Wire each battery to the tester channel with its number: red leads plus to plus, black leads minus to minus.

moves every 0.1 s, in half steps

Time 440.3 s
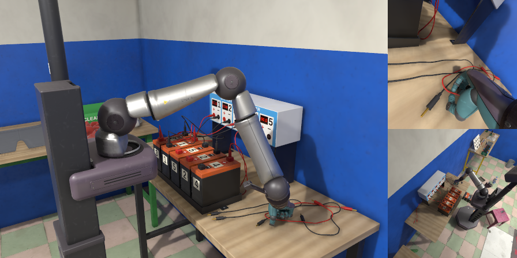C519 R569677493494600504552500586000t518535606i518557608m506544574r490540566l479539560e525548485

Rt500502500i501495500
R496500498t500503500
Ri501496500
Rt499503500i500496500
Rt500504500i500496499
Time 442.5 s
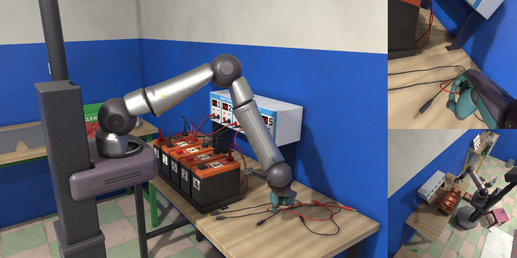C519 R570663494494600504551500586000t519539606i520551607m506545562r490542556l478542551e522538486

R511380509
R513380510498500499500
R518382514499504497500
R522384516501506498500
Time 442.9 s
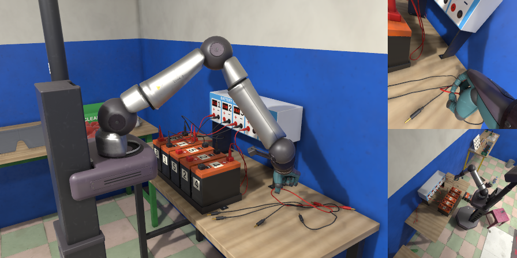C519 R573645495495600503552500585000t519539606i520551607m506545562r490543556l478542551e515526490

R525384517501508498500
R530384517501508498500
R529384519502508496500
R529384519502508496500
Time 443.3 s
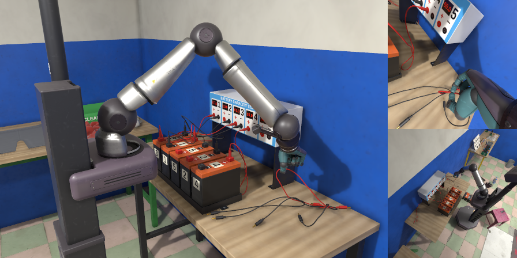C519 R577627498497600504556498583000t519539606i520551607m506545562r490543556l478542551e508516493

R528384521502510496500
R527384518502510496500
R527386518502510496500
R528384516502508496500e458462506
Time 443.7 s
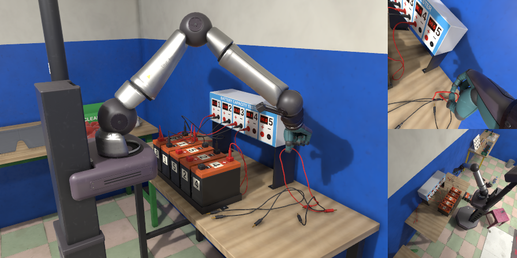C519 R582609501499600505560497580000t519539606i520551607m506545562r490543556l478542551e501509495

R527384518502510496500e461464505
R527384514500510496500e461468505
R525384513502512494500e463470506
R526384511502512494500e463474506
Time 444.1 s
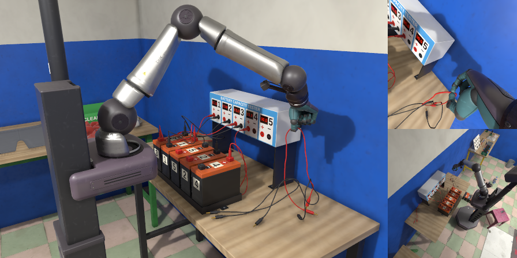C519 R586594504501600506564495577000t519539606i520551607m506545562r490543556l478542551e495503496

R523386508502514494500e465476505
R521392502502514494500
R514408482502518496500
R505428458501520498500
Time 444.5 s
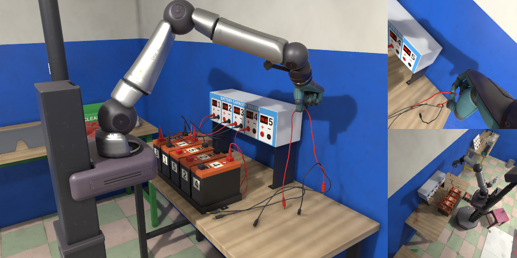C519 R590576504504600507570492571000t519539606i520551607m506545562r490543556l478542551e490500496

R497448431500524500500
R490462411501524503500
R488474395500524504500
R490482389500522504500
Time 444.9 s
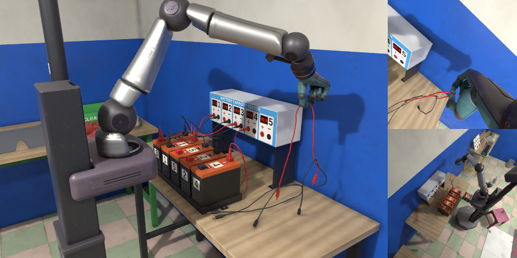C519 R589570490504600506579493561000t519539606i520551607m506545562r490543556l478542551e487497494

R490488389500520504500
R492490395498516504500
R492492412498514504500
R494494432499510502500
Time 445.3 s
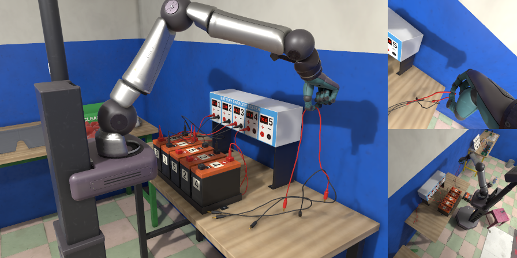C519 R589569475502600506584495554000t519539606i520551607m506545562r490543556l478542551e488497490

R494496458499506502500
hold
hold
hold
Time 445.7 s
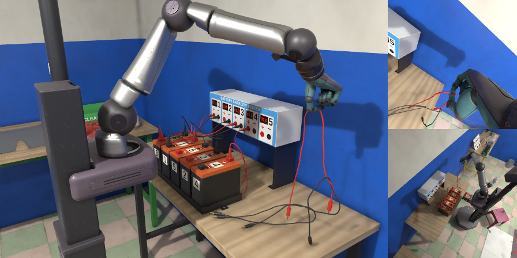C519 R588568471502600505585496552000t519539606i520551607m506545562r490543556l478542551e489498489

hold
hold
hold
hold
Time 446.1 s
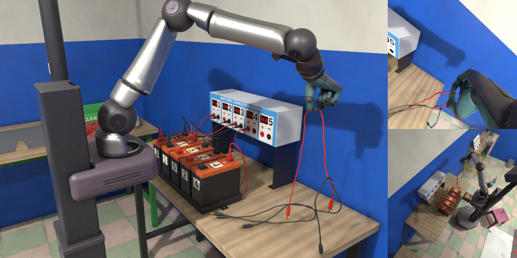C519 R588568471502600505585496552000t519539606i520551607m506545562r490543556l478542551e489498489

R498498499
hold
hold
hold
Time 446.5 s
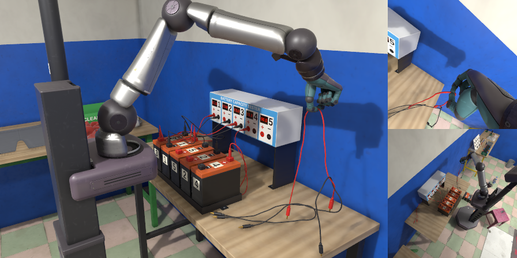C519 R588568471502600505585496552000t519539606i520551607m506545562r490543556l478542551e489498489

hold
hold
hold
hold
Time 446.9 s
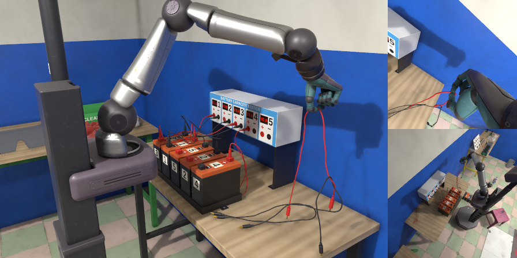C519 R588568471502600505585496552000t519539606i520551607m506545562r490543556l478542551e489498489

hold
hold
R497488503
R496476509
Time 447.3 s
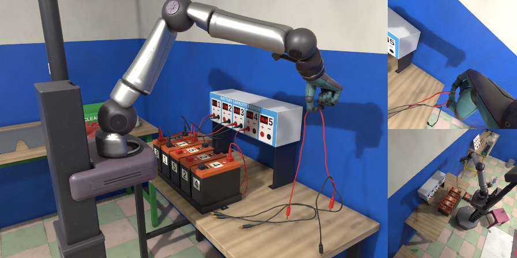C519 R588568471502600505585496552000t519539606i520551607m506545562r490543556l478542551e489498489

R497458516
R496444524
R497440538501500498500
R498444551
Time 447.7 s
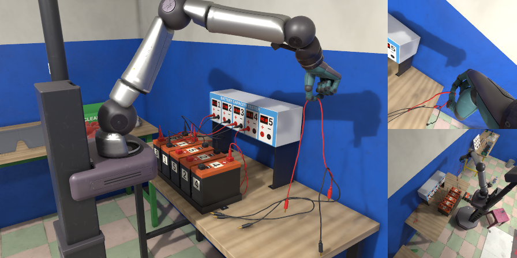C519 R588560475502600506585495552000t519539606i520551607m506545562r490543556l478542551e487496490

R500458567503500497500
R502468577502500494500e473488517
R502478583502500494500
R501482585502500494500
